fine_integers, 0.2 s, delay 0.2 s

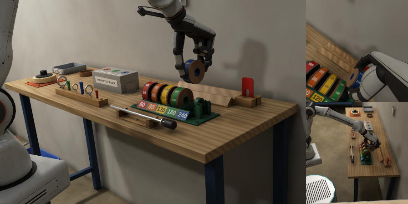R 648 -279 152, 1 0 -100, 94 -34 1, 72, tips 21 20 176, 33 114 178, 9 114 178, -14 60 80, -31 59 72. Base. Camera -441 -742 417, 83 48 -30, 47 -88 -9
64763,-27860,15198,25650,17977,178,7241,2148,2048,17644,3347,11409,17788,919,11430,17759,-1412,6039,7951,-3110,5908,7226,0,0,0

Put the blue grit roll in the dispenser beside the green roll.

60827,-28699,13198,25738,18050,37,5798,2341,4972,17132,3232,9892,17598,810,9906,17443,-1430,6071,7895,-3019,5856,7279,8,13,0
